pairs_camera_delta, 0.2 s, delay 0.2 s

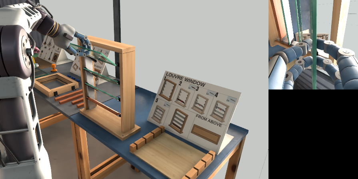R -210 -171 943, 56 33 76, 43 -90 7, 0, tips 19 -6 146, 18 9 147, -18 8 146, -18 -7 146. Camera 676, 0 -91 -41

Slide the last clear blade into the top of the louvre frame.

position x=-18 y=-23 z=+37 rotation rx=+0.9 ry=-0.1 rz=-0.8 thumb thumb_x=+0 thumb_y=+30 thumb_z=-20 index index_x=+0 index_y=-42 index_z=-32 middle middle_x=+0 middle_y=-41 middle_z=-31 ring ring_x=+0 ring_y=+38 ring_z=-29
